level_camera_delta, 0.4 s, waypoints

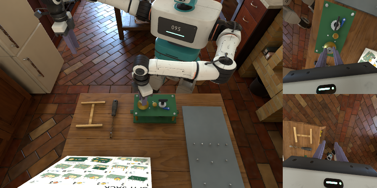R -373 533 664, 0 100 0, 2 0 100, 40. L -14 678 415, 0 100 0, 39 0 -92, 25. Base. Camera 812, -3 83 56, 100 3 0

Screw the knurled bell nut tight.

R500500500 L500499500500500500515 B500500500
